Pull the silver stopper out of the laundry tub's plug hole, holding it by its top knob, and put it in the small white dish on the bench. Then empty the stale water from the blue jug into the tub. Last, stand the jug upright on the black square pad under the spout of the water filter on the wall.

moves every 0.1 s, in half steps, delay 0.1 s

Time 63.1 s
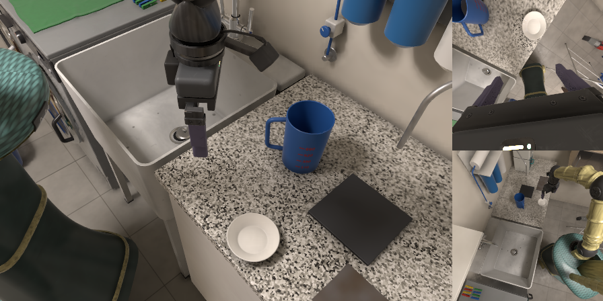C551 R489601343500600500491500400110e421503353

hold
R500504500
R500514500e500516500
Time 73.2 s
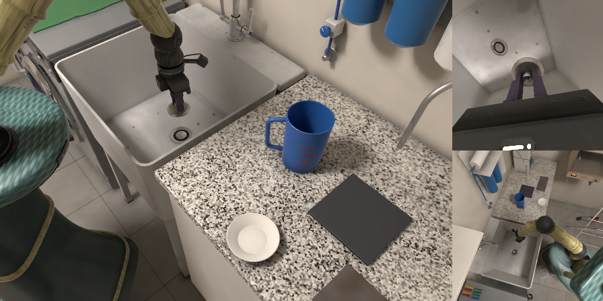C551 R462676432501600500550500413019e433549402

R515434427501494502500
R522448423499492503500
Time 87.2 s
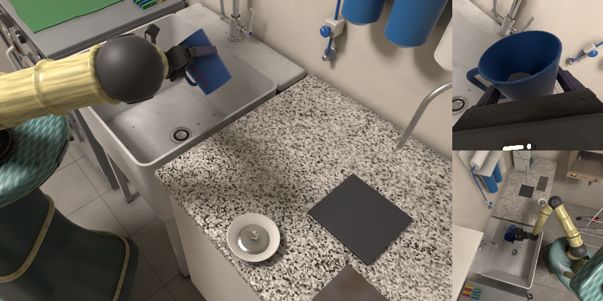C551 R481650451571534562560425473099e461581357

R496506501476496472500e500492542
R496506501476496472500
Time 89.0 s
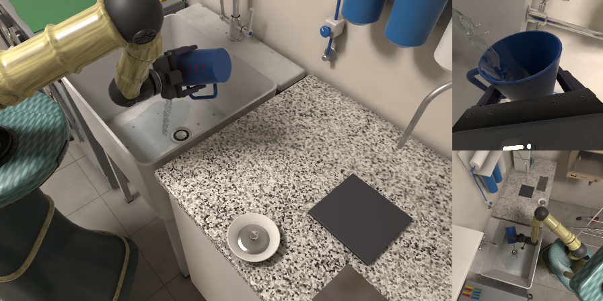C551 R478658453577515561480414546099e457579390

hold
R500500500499500498500
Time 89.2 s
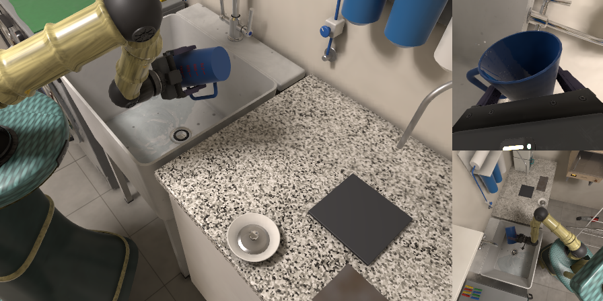C551 R477658454577514562477415548099e457579391

hold
hold
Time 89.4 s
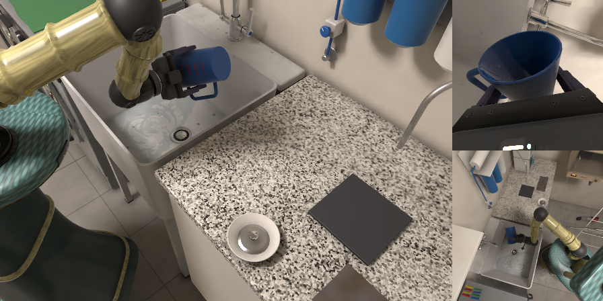C551 R477658454577514562477415548099e457580391

hold
R501498497
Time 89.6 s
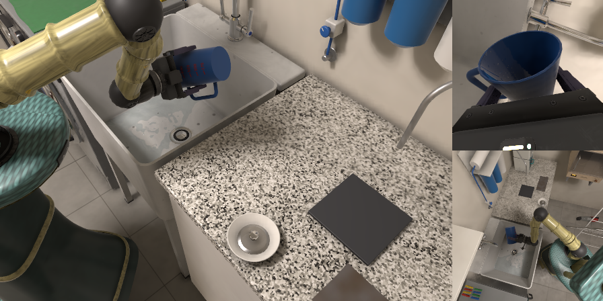C551 R478658454577514562477415548099e457580391

R497498499
R497498499
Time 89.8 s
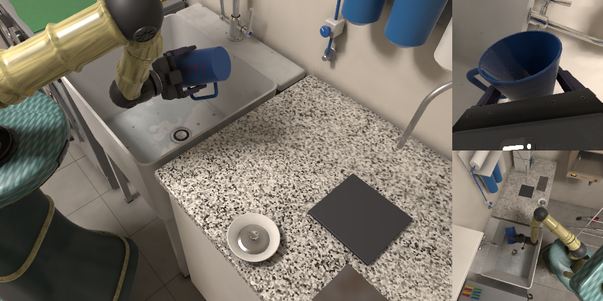C551 R477658454577514562477415548099e457579391

hold
hold
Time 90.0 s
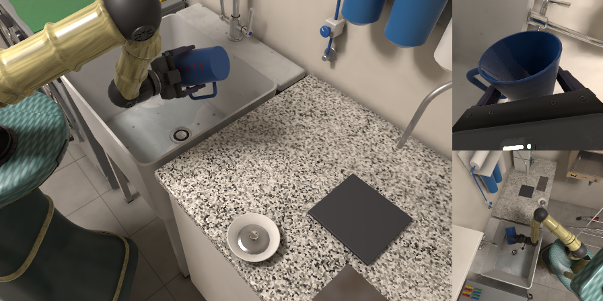C551 R477658454577514562477415548099e457580391

hold
hold
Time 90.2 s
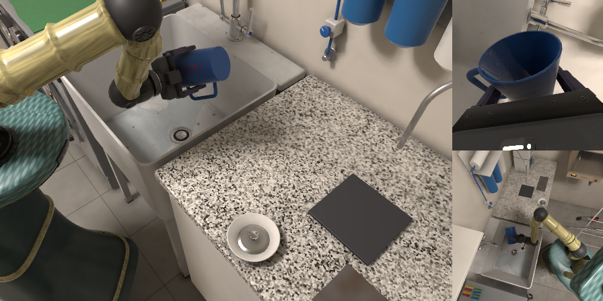C551 R477658454577514562477415548099e457580391

hold
hold
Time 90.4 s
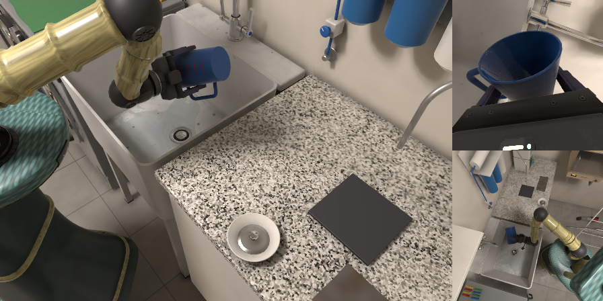C551 R477658454577514562477415548099e457580391

hold
R500498500
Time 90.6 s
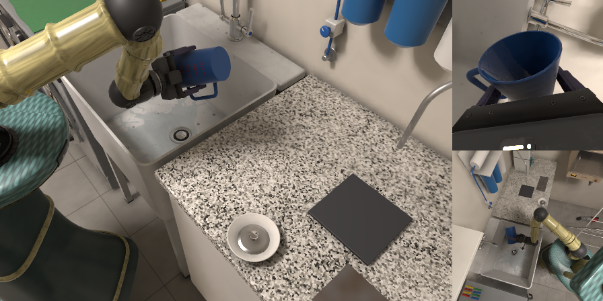C551 R477658454577514562477415548099e457580391

hold
hold
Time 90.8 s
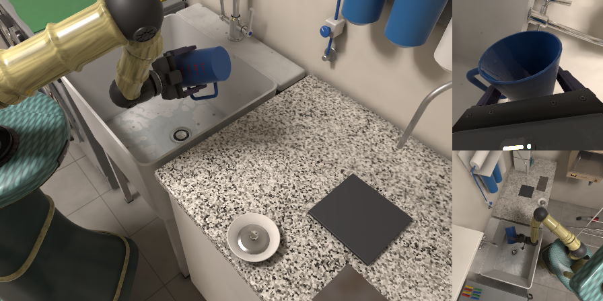C551 R478658454577514562478415548099e457579391

R499496496503500501500
R506494494504502505500
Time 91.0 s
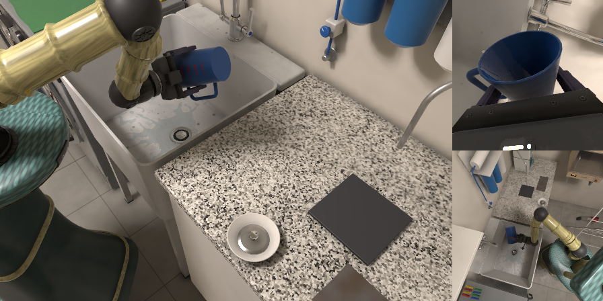C551 R477658453578514562478415547099e457579391

R513490489507506508500
R516486484513508513500
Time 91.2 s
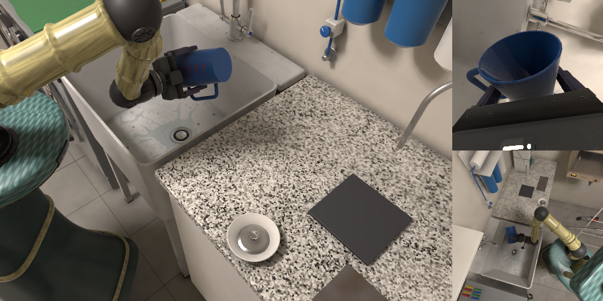C551 R479657452578515560481413546099e457578389

R520482478518510517500
R528478471522514520500
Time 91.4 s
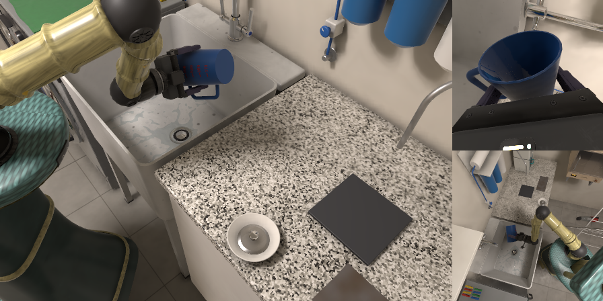C551 R481655450579516558489409540099e458577385

R530476469524516521500e503482446
R529476467524516521500e502482442
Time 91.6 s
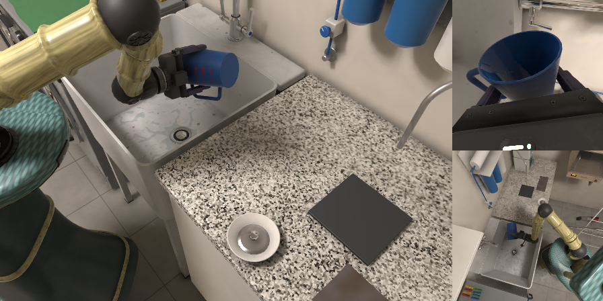C551 R485652447582518555499405532099e458575379

R531478466524514521500e498480444
R534478463525516523500e493478443
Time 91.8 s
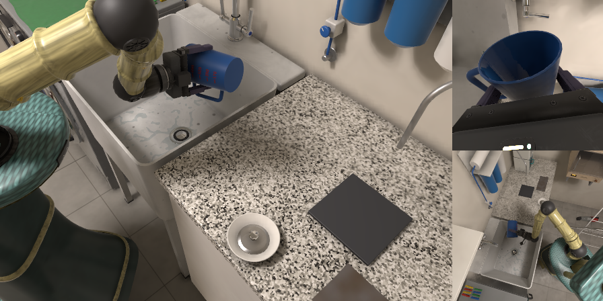C551 R488650443583520552509403523099e458573373

R532478464524516521500e494482445
R531480462524516519500e494488445
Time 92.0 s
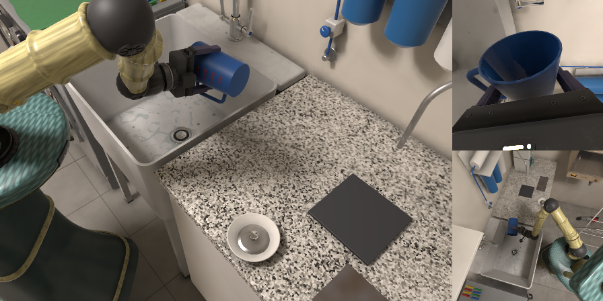C551 R491648440584523549518403514099e457571367

R540486455525518517500
R544488449527520516500
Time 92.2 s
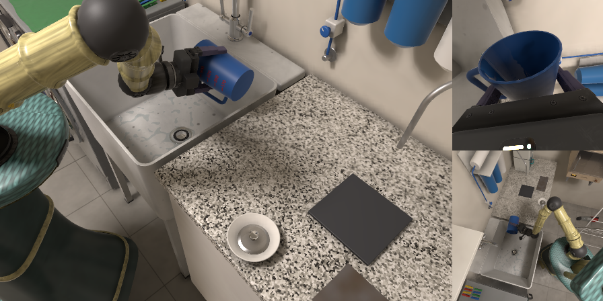C551 R496647435586524546526403503099e457570362

R543488447527520516500
R543490445527520516500
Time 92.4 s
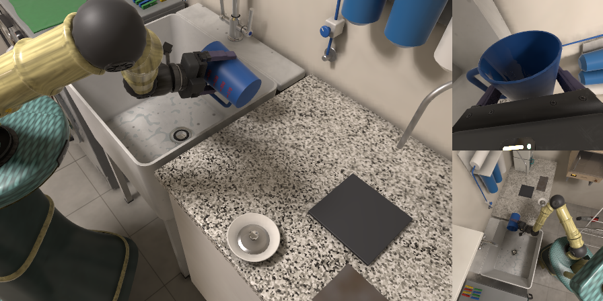C551 R501645429587525541532406491099e456569356

R543492445527520516500e494508439
R543494445526518514500e494510439
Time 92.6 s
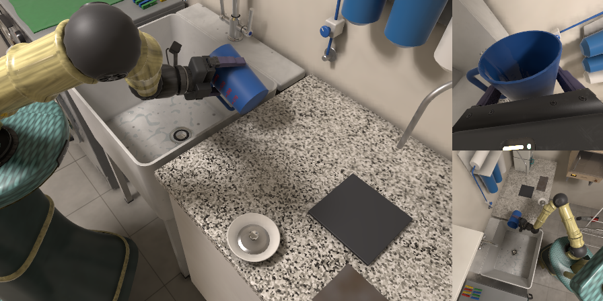C551 R505645423589527537537409479099e455570349

R543492445528518514500e490506446
R539492449529520516500e488504451
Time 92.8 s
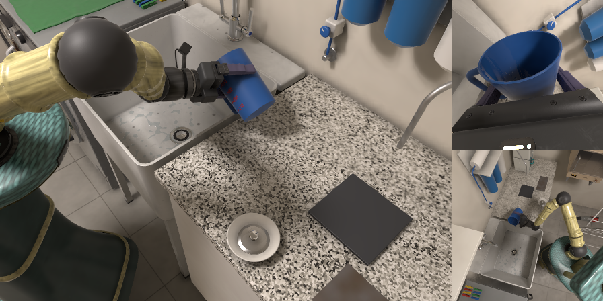C551 R510644417590528534539414468099e455571343

R540492450527520516500e488506451
R539492447526520514500
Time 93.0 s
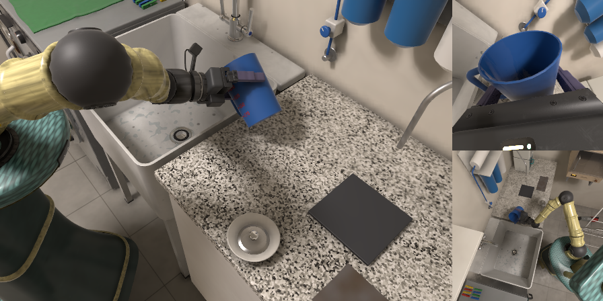C551 R515643412590531530542421456099e453571338

R543492445526520514500
R546496444527520512500
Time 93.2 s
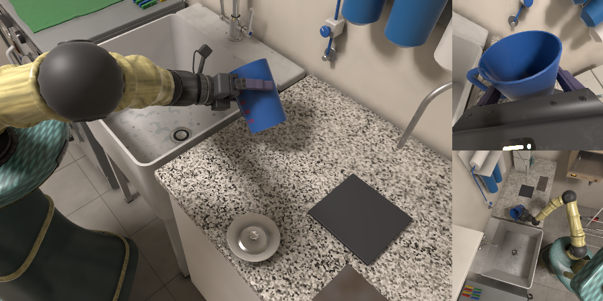C551 R519643406591533526542428445099e452572333

R548496443529518509500
R549498439528518507500e490528451
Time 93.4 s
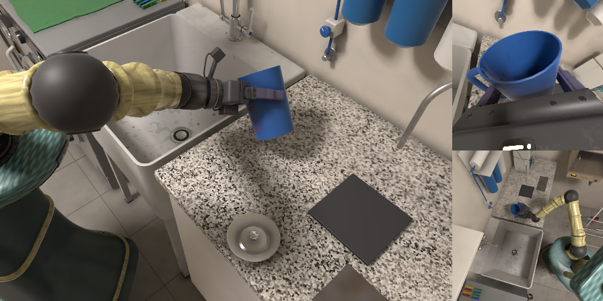C551 R525643400591534523541436434099e451573328

R551498434529520505500e491534450
R555500431531522504500e493538454
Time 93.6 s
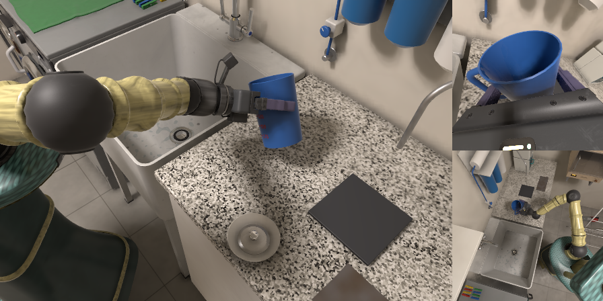C551 R531643393592534520537445425099e450577323

R556500430530522502500e491538456
R558502428528522503500e493542462
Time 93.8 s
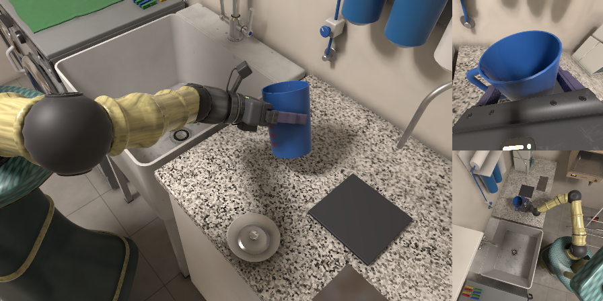C551 R537643385593533516531455416099e449581318

R556502428528522503500
R557502426530522502500
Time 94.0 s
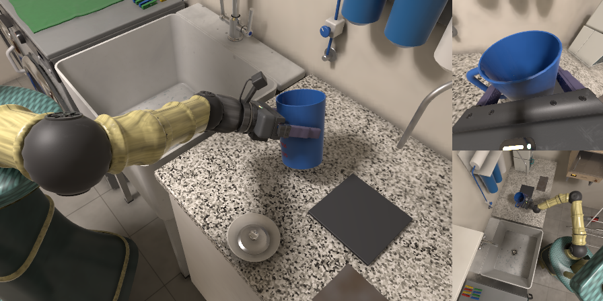C551 R544643377594533512524465410099e449586315

R555500426530522500500
R552500429530520500500
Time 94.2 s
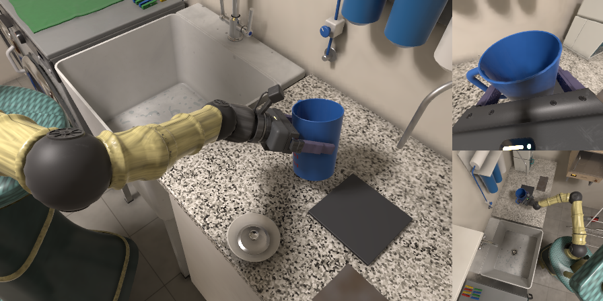C551 R550644370594533508517476405099e448589312

R553502431528520503500e499538484
R555506431526520502500
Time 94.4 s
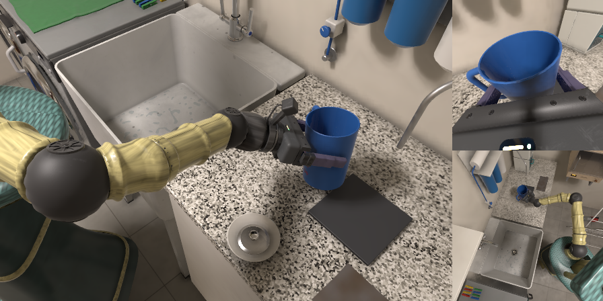C551 R556644363594533505510486401099e448593310

R551508432522520501500
R544508438517518501500
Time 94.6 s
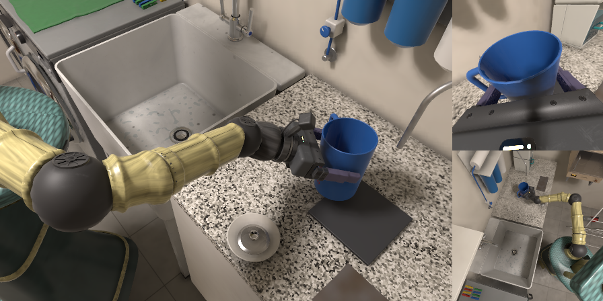C551 R562645355594534501502495400099e448597310

R539512449509516501500
R536518456504514501500
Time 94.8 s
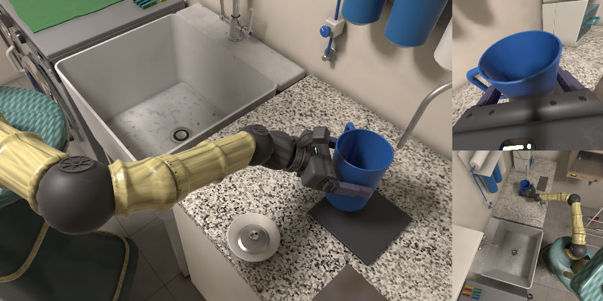C551 R566647349594534496496499400099e450599311

R528514465502510499500e511526509
R520512472500508500500
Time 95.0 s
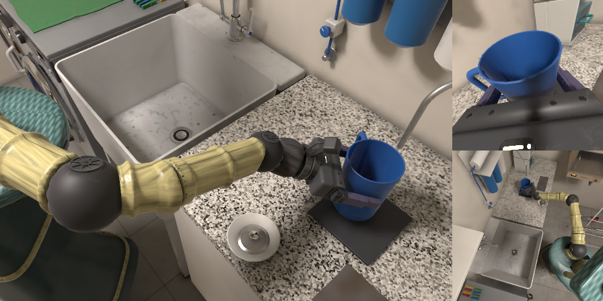C551 R570649345594534493492500400099e451601312

R513508481500506500500
R505502490
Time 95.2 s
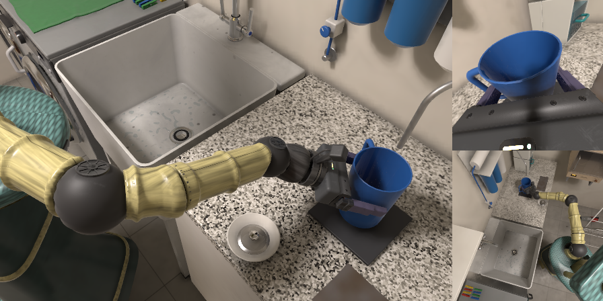C551 R571650342593534490490500401099e451603313

R503500497500502500500
R503502501
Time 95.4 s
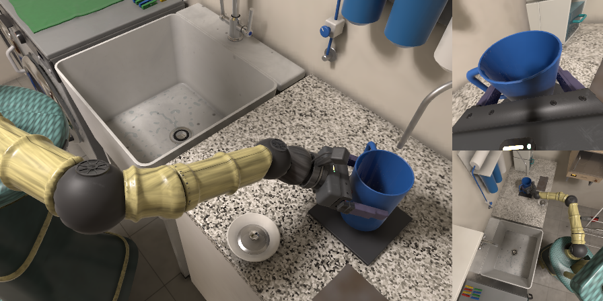C551 R572650342593534490489500401099e452603313

R502500506
hold
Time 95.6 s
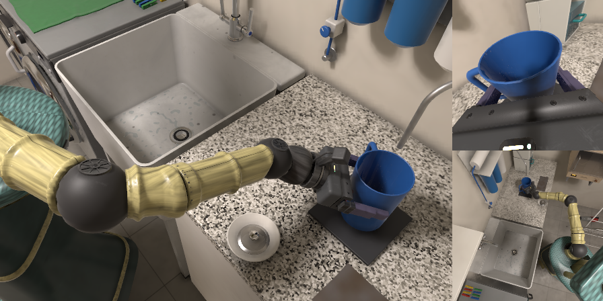C551 R572650342593534490489500401099e452603314

hold
R499502498
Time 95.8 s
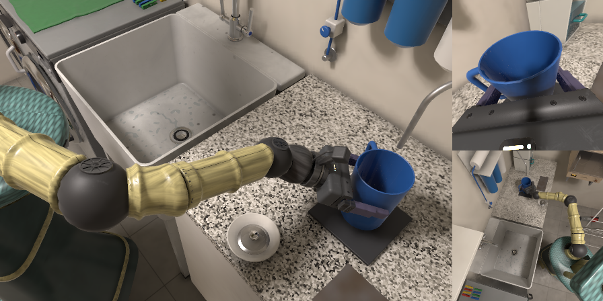C551 R572650343593534490489500401099e452603314

R497506499
R497510499
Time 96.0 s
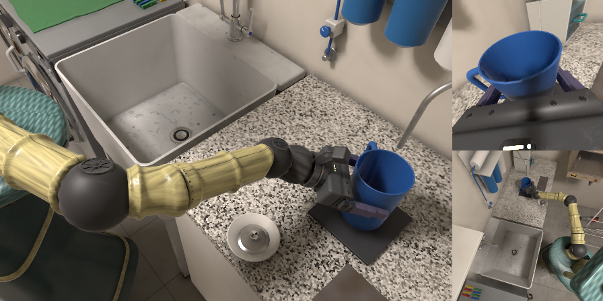C551 R572651343593534489489500401099e452604314

R499510496
R499510498
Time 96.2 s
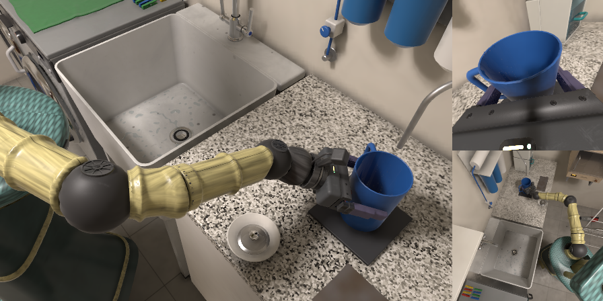C551 R572652342593534489489500401099e452605314

R499508498
R500498500
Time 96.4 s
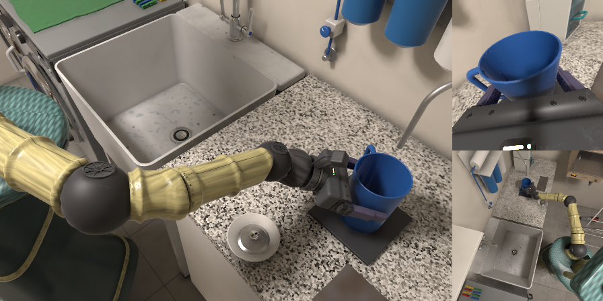C551 R572653342593534489489500401099e452605314

hold
hold
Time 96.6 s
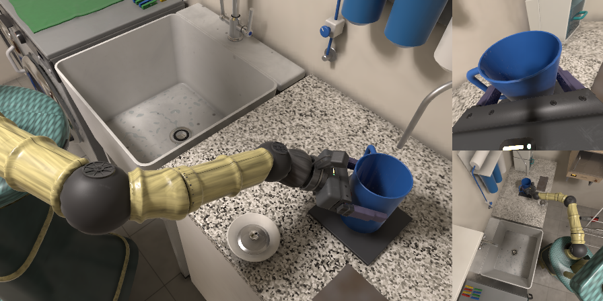C551 R572653342593534489489500401099e452605314

hold
hold
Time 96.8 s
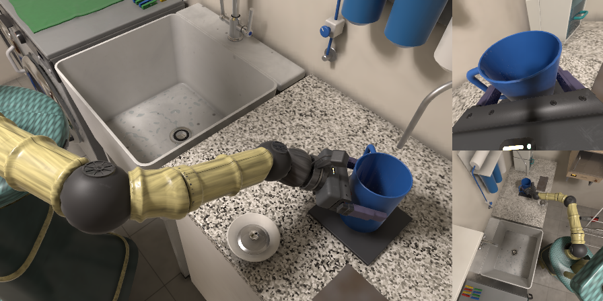C551 R572653343593534490489500401099e452605314

R501500497
R499498496500500500511
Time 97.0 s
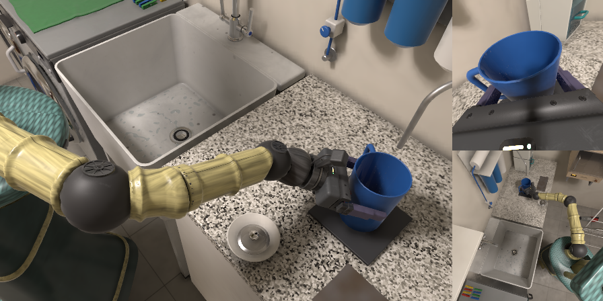C551 R572653343593534490489500401099e452605314

hold
hold
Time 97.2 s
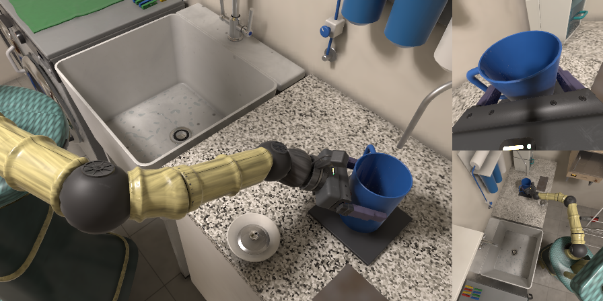C551 R572653342593534490489500401110e452605314

R501500502
hold
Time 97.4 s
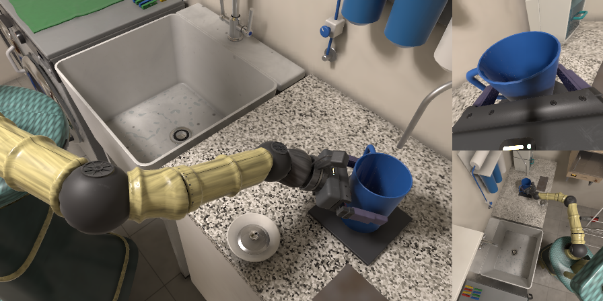C551 R572653342593534490489500401110e452605314

R494498502
R489496504
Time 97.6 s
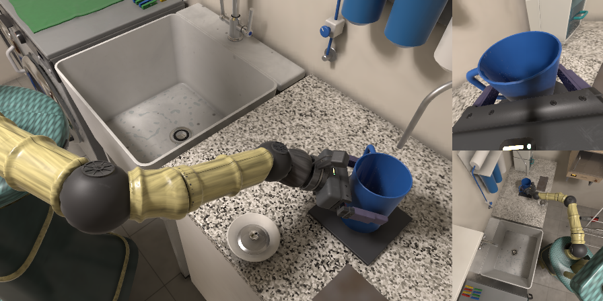C551 R572653342593534490489500401110e452605313

R476490504
R464486506
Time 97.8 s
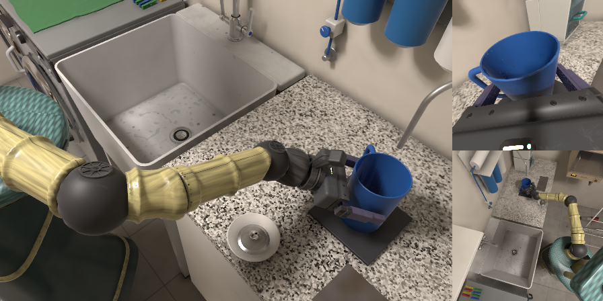C551 R570652343593534490489500401110e451603312

R449478507
R435468507e466472461
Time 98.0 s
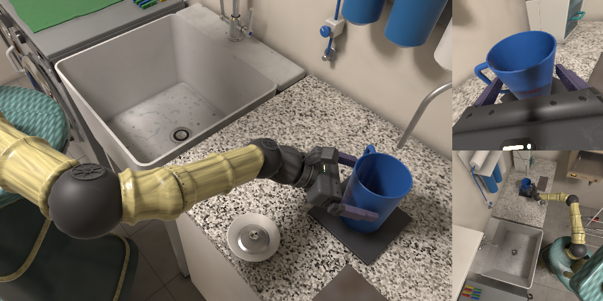C551 R564650343593534489489500401110e449600309

R425460511e461464460
R422456512
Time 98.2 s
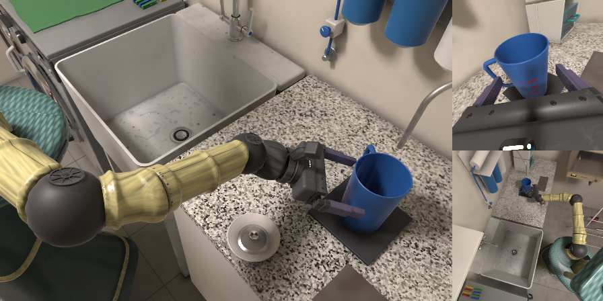C551 R556645344593534490489500401110e444597304

R424452513
R430454511
